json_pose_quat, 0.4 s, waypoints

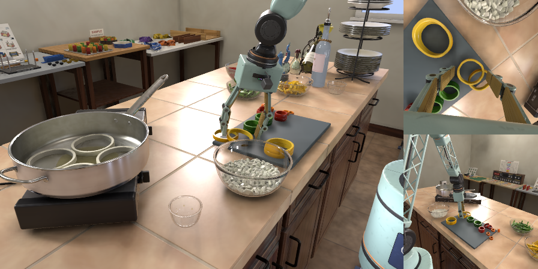R 155 -560 56, 0 -21 -98, 66 -74 16, 103. Base. Camera 1004 -106 493, -73 -53 -43, -59 81 0
{"arm": {"position": [0.155, -0.560, 0.056], "rotation": [0.099, 0.932, 0.348, -0.037], "gripper": 0.103}, "base": [0.000, 0.000, 0.000]}

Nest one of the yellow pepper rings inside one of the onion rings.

{"arm": {"rotation": [0.100, 0.931, 0.348, -0.037], "gripper": 0.082}}
